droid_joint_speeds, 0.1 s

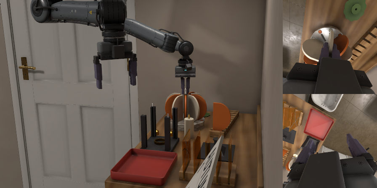R joints -39 -8 13 131 50 -92 -13, 160 -350 1120, 0 0 -100, -78 -62 0, 94. L joints -25 -7 11 97 5 -70 82, 246 288 953, 0 0 -100, 98 18 0, 12. Torso joints 786. Base. Camera 542 -1247 1310, -31 92 -23, 95 31 -3

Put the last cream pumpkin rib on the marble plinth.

[0.00, 0.00, 0.00, 0.00, 0.00, 0.00, 0.00, 0.00, 0.02, 0.00, 0.01, -0.06, 0.00, 0.04, 0.00, 1.00, 0.000, 0.000, 0.000, 0.00]
